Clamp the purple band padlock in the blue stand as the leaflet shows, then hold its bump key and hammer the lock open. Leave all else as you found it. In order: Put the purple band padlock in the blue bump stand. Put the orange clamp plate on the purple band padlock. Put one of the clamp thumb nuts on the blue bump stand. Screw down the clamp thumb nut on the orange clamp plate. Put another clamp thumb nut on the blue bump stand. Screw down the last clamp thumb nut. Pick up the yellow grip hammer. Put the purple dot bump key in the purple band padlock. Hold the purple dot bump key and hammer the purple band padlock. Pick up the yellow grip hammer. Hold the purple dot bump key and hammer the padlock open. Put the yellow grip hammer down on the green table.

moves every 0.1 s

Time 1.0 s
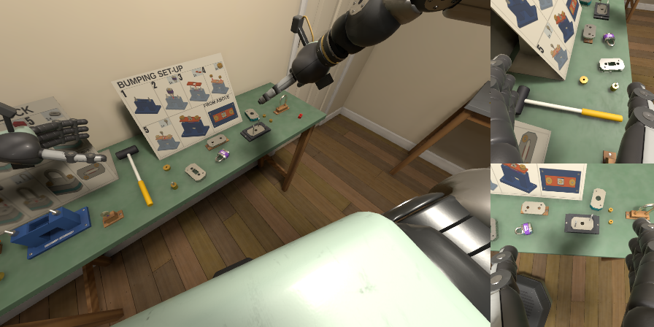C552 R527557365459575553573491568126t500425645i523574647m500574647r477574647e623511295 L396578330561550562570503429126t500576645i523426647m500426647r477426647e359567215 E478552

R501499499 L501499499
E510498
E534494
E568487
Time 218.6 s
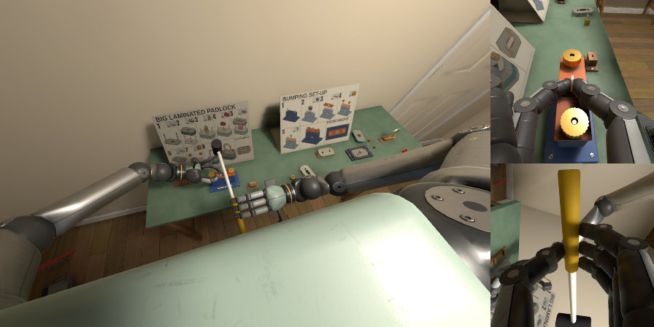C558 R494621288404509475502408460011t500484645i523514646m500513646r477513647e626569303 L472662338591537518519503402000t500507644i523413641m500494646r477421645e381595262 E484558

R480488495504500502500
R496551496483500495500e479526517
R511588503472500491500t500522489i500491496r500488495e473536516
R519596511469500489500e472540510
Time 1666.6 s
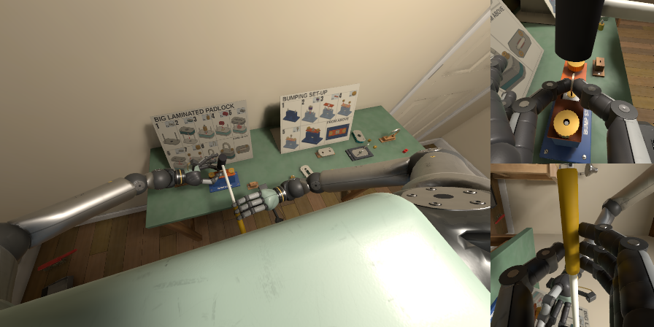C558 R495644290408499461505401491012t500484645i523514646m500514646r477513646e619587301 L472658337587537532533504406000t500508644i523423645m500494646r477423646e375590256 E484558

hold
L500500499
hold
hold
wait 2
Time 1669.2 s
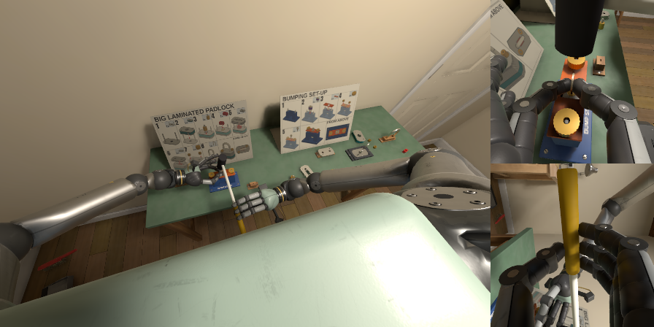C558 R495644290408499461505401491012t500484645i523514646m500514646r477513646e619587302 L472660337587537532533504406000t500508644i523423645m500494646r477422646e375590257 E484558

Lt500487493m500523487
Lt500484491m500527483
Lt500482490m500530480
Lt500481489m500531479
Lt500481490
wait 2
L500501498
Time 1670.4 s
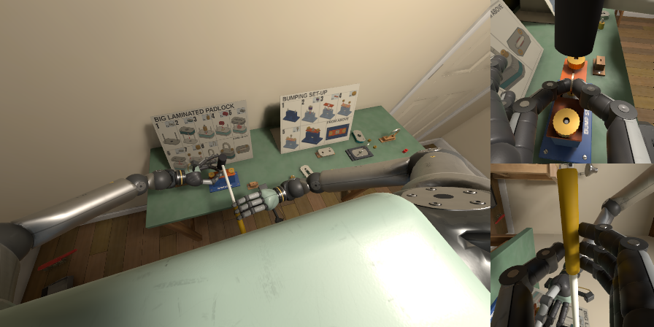C558 R495644290408499461505401491012t500484645i523514646m500514646r477513646e619587302 L472660337587537532533504406000t500507644i523423645m500494646r477422646e376590257 E484558

hold
L500503498
hold
hold
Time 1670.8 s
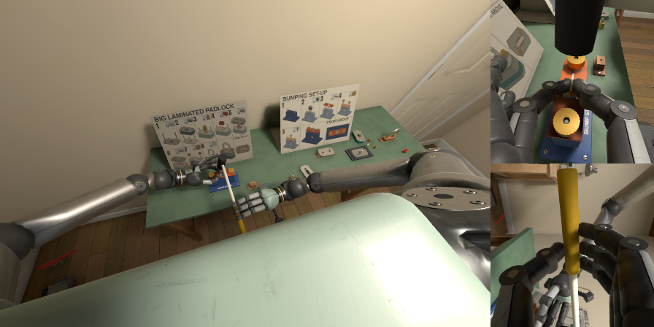C558 R495644290408499461505401491012t500484645i523514646m500514646r477513646e619587302 L472660337587537532533504406000t500507644i523423645m500494646r477422646e376591257 E484558

hold
L500503499
hold
hold
hold
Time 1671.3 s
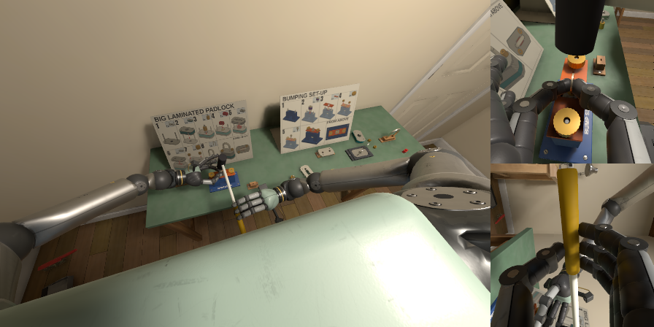C558 R495644290408499461505401491012t500484645i523514646m500514646r477513646e619587302 L472660337587537532533504406000t500507644i523423645m500494646r477422646e376591257 E484558

L499503498
hold
hold
L500504499
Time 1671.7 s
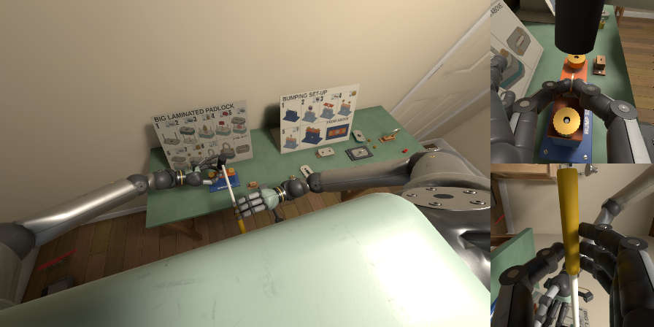C558 R495644290408499461505401491012t500484645i523514646m500514646r477513646e619587302 L472660337587537532533504406000t500507644i523423645m500494646r477422646e376591257 E484558

hold
hold
hold
L499504498
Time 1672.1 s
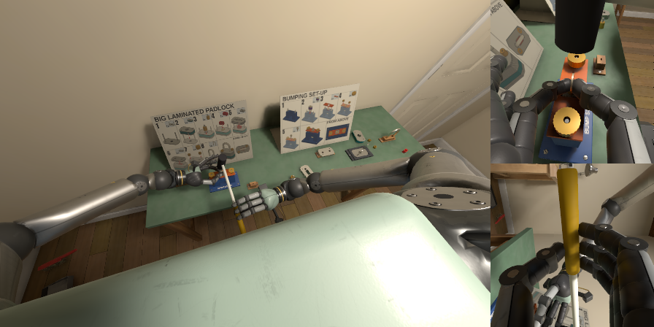C558 R495644290408499461505401491012t500484645i523514646m500514646r477513646e619587302 L472661337587537532533504406000t500507644i523423645m500494646r477422646e376591257 E484558

Rt500521490r500489495
hold
hold
L500502499
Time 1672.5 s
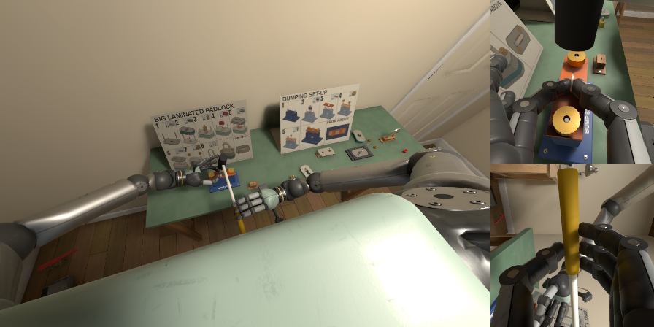C558 R495644290408499461505401491011t500484645i523514646m500514646r477513646e619587302 L472661337587537532533504406000t500507644i523423645m500494646r477422646e376591257 E484558

L500503499
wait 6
L499503499
hold
hold
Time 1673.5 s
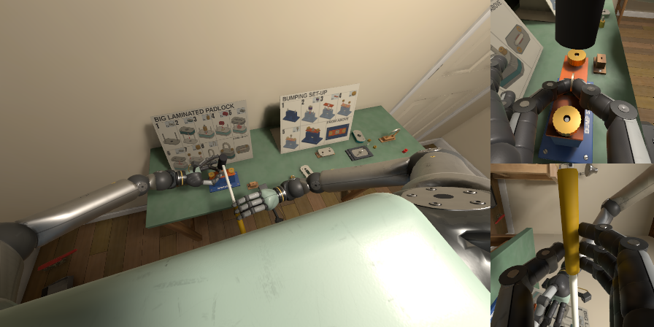C558 R495644290408499461505401491011t500484645i523514646m500514646r477513646e619587302 L472662337587537532533504406000t500507644i523423645m500494646r477422646e376591257 E484558

L500502498
L500501498
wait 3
Lt500490495m500517491
L499501499t500501500m500501500
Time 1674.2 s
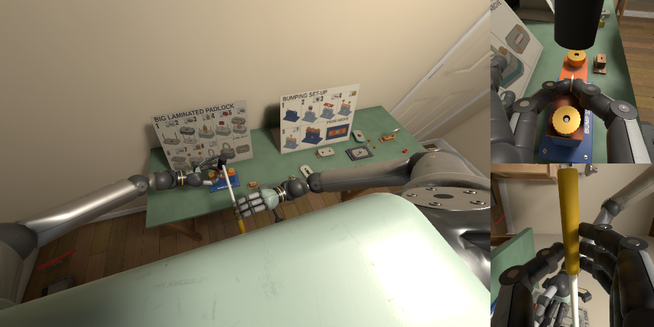C558 R495644290408499461505401491011t500484645i523514646m500514646r477513646e619587302 L472662337587537532533504406000t500507644i523423645m500494646r477422646e376591257 E484558

Lm500499500
hold
Lt500501500
Lt500502500i500498499m500499500r500498499
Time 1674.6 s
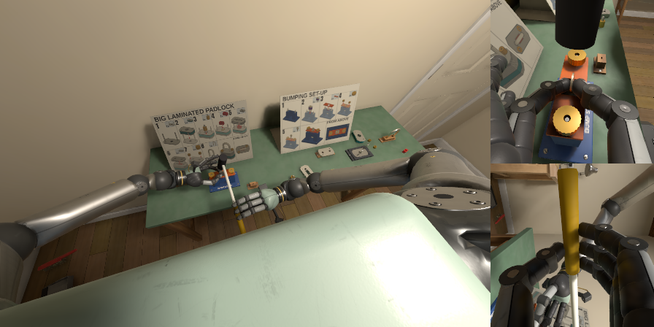C558 R495644290408499461505401491011t500484645i523514646m500514646r477513646e619587302 L472662337587537532533504406000t500508644i523423645m500491646r477422646e376591257 E484558

Lt500506500i500497499m500496499r500497499
Lt500508501i500486493m500494500r500487492
Lt500509501i500483491m500495500r500483489
Lt500509502i500484490r500484489
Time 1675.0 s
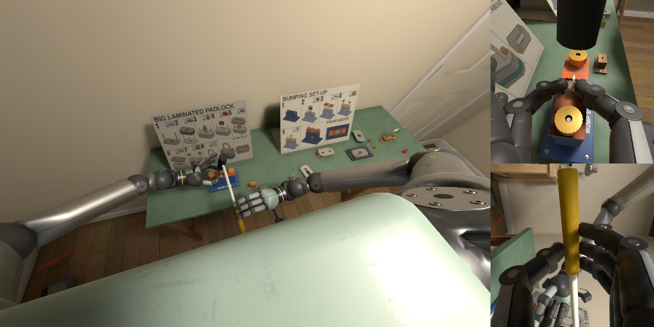C558 R495644290408499461505401491011t500484645i523514646m500514646r477513646e619587301 L472661337587537533533504406007t500512643i523410639m500487646r477412639e376591257 E484558

Lt500509502i500489492r500487491
Lt500509503r500493495
Lt500509503r500496496
Lt500509503i500497497r500498498
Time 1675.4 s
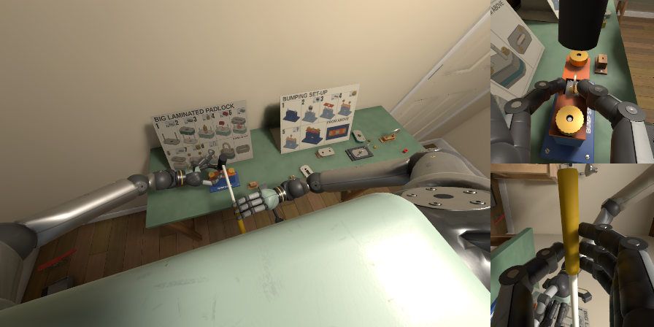C558 R495644290408499461505401491011t500484645i523514646m500514646r477513646e619587301 L472661338587537533534504406011t500515644i523400632m500486646r477400631e376591257 E484558

hold
L501502497i500497497
hold
L501502497t500505502
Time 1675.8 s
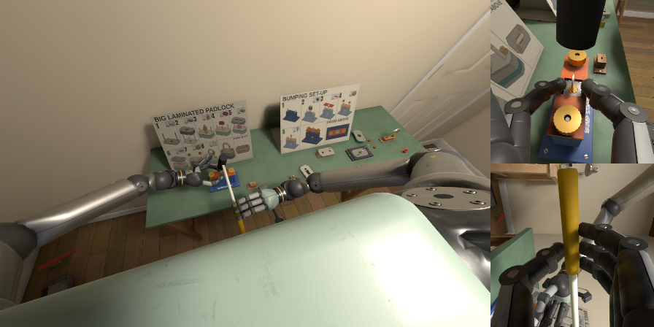C558 R495644290408499461505401491011t500484645i523514646m500514646r477513646e619587302 L472662337587537532533504406017t500520646i523400632m500486646r477397629e376591257 E484558

L500500497t500502501
L500499497t500500501i500496496
Lt500498499i500497498
Lt500492497i500499499m500506498r500502502
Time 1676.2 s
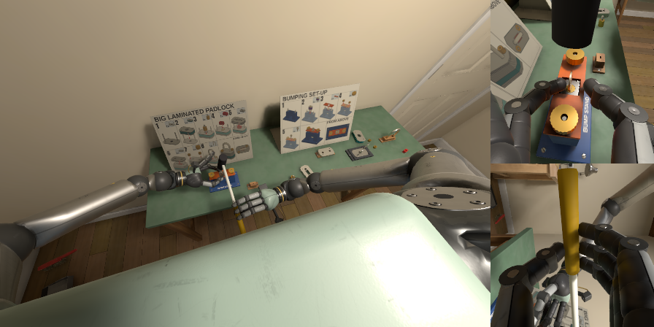C558 R495644290408499461505401491011t500484645i523514646m500514646r477513646e619587302 L472662336587537532533504406018t500522647i523399631m500486646r477397629e376591257 E484558

Lt500488495i500503503m500511496r500506505
Lt500489496i500506505m500511496r500506505
Lt500492497i500506505r500506505
Lt500501501i500496496m500494502r500495496
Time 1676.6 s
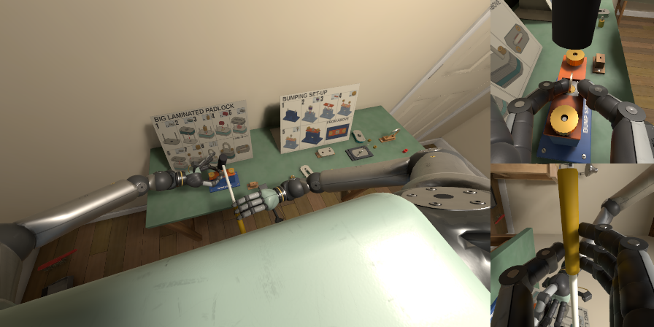C558 R495644290408499461505401491011t500484645i523514646m500514646r477513646e619587302 L472661336587537532533504406006t500515644i523404634m500491644r477403634e376591257 E484558

L499499500500501500500t500502502m500493503r500494495
L499498501m500493503
Lm500497501
Lm500501500
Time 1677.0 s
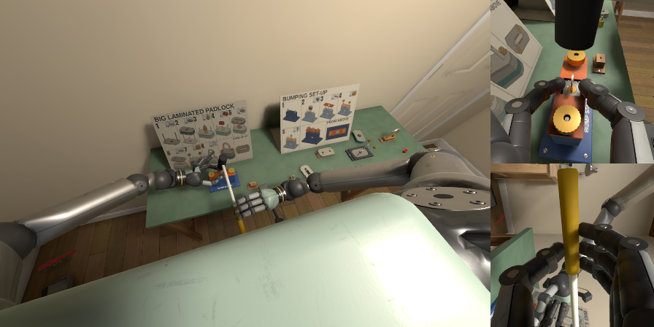C558 R495644290408499461505401491011t500484645i523514646m500514646r477513646e619587301 L472661337587537531532504406014t500517645i523398629m500484647r477397629e376591257 E484558

hold
hold
Lt500495500m500504500
L500499499t500494500m500506500
Lt500498499m500506499
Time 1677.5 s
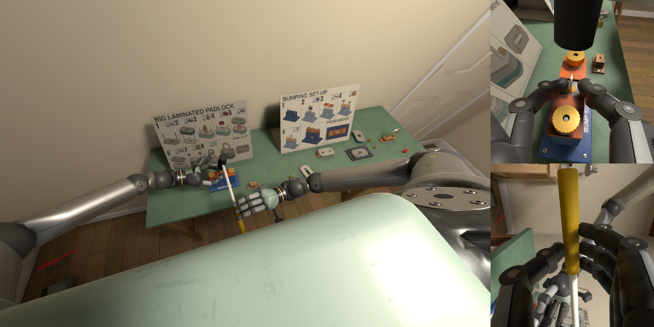C558 R495644290408499461505401491011t500484645i523514646m500514646r477513646e619587302 L472661337587537531532504405008t500515646i523398629m500489647r477397629e376591257 E484558

Lm500506500
Lt500496498m500502499
Lt500490497i500502502m500509496r500502502
Lt500482493i500504503m500520489r500505504
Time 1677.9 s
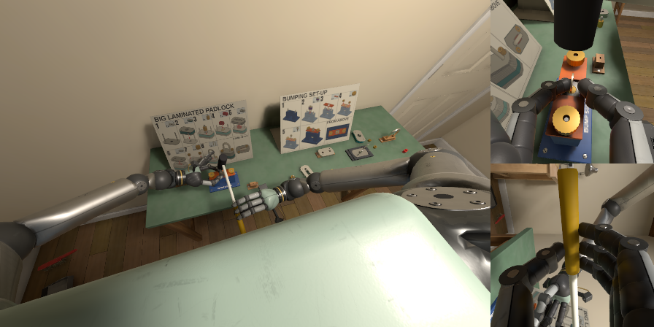C558 R495644290408499461505401491011t500484645i523514646m500514646r477513646e619587302 L472661337587537531532504405005t500515646i523399630m500492646r477398630e376591257 E484558

Lt500475488i500506505m500530481r500506505
Lt500474487i500506505m500532480r500506505
Li500506505m500531480r500506505
Rm500487495r500490496 Li500507505r500506505
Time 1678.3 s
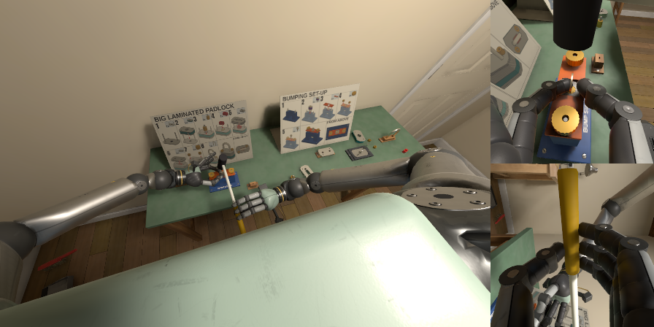C558 R495644290408499461505401491011t500484645i523514646m500514646r477513646e619587302 L472661337588537531532503405003t500514646i523406636m500493646r477405636e376591257 E484558

Li500507504r500507505
Li500507504
R505499500 Li500507504
R514499503 Li500506504r500502501
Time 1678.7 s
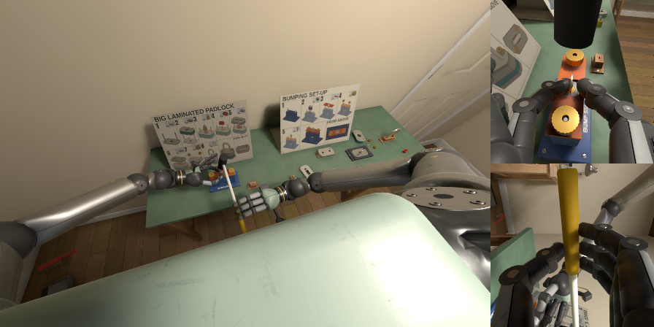C558 R497644291408499461505401491011t500484645i523514646m500514646r477513646e619587301 L472661337588537531532503405003t500514646i523414641m500493646r477411640e376591258 E484558

R524499505 Li500506503r500502501
R530499506 Li500506503r500503502
R536500510501500500500 Li500506503r500504502
R540502514501500498500 Lr500503501
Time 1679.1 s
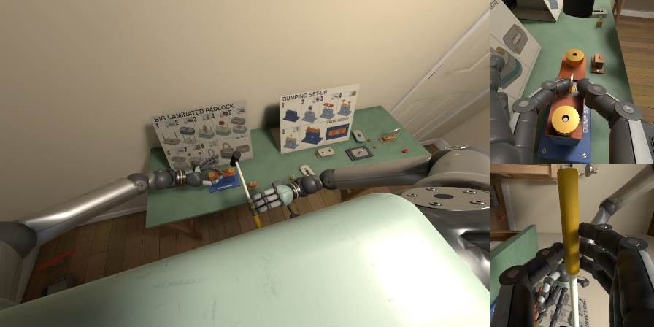C558 R511644295408500461504401491011t500484645i523514646m500514646r477513646e625581298 L472661337588537531532503405003t500514646i523421644m500493646r477415642e376591258 E484558

R542505519500499497500 Li500502501
R542508521500499495500 Lr500503501
R542509523500499494500 Lr500505502
R541509524500499494500 Lr500505502
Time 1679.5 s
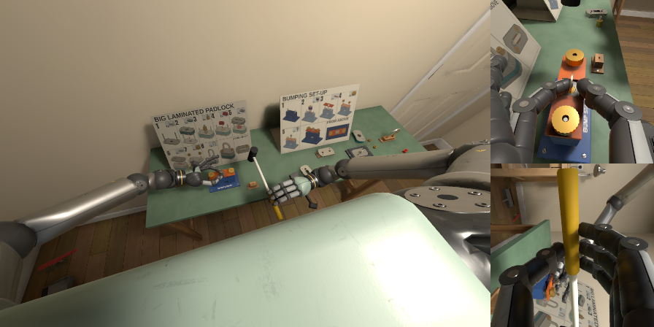C558 R530648305409507460496400492011t500484645i523514646m500514646r477513646e629573296 L472661337588538530532503405003t500514646i523422645m500493646r477420644e376591258 E484558

R541509524500499494500 Lr500504502
R541509524501499494500
R538509525500499494500
R535510529499499494500
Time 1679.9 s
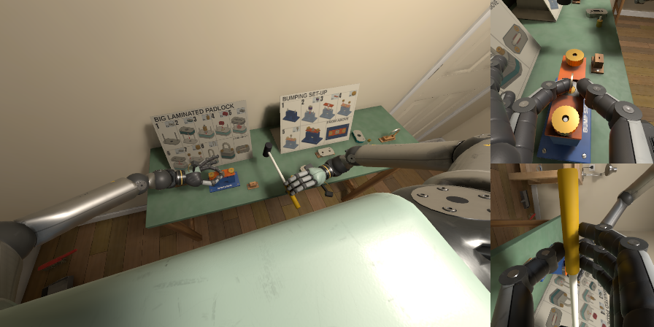C558 R547652316410515459487401492011t500484645i523514646m500514646r477513646e629570298 L472661337587538531532503405003t500514646i523422645m500493646r477422645e376591258 E484558

R524510535498500495500
R508510542497502497500
R497510546496503498500
R491510547495503498500
